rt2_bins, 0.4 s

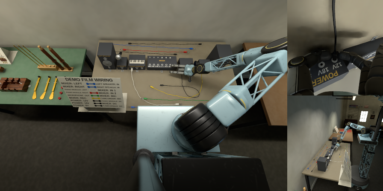R 668 -163 21, 42 36 -83, 1 91 40, 19, tips 0 -22 157, 30 121 160, 0 20 160, -30 124 157. Base. Head 0 69. Camera -4 203 1112, 36 0 -93, 0 -100 0

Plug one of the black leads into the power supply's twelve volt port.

0 128 128 128 128 128 128 232 128 131 128 128 128 128 128 125 128 128 129 127 128 128 128 128 128
